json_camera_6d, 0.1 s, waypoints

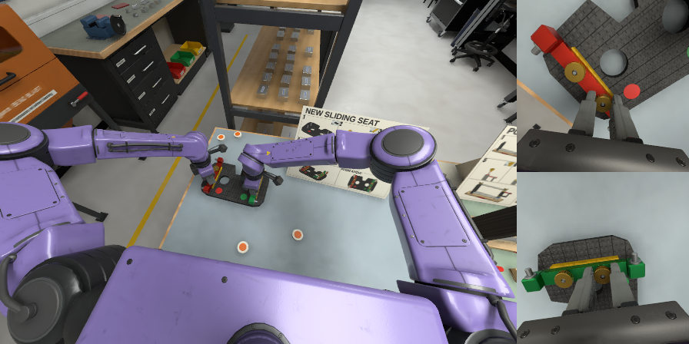R -15 68 689, 0 53 85, -22 83 -51, 25. L -199 27 715, 0 53 85, 45 76 -47, 24. Base. Head 9 58. Camera 674, 0 -53 -85
{"right": {"position": [-0.015, 0.068, 0.689], "rotation": [0.976, 0.188, -0.112, -0.219, 0.829, -0.514], "gripper": 0.025}, "left": {"position": [-0.199, 0.027, 0.715], "rotation": [0.893, -0.383, 0.234, 0.449, 0.758, -0.473], "gripper": 0.024}, "base": [0.000, 0.000, 0.000], "head": [0.157, 1.014]}

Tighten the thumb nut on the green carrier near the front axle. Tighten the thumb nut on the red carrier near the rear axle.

{"right": {"position": [-0.015, 0.068, 0.688], "rotation": [0.977, 0.184, -0.106, -0.213, 0.830, -0.515], "gripper": 0.029}, "left": {"position": [-0.198, 0.026, 0.715], "rotation": [0.892, -0.386, 0.237, 0.452, 0.757, -0.471], "gripper": 0.034}, "base": [0.000, 0.000, 0.000], "head": [0.154, 1.012]}
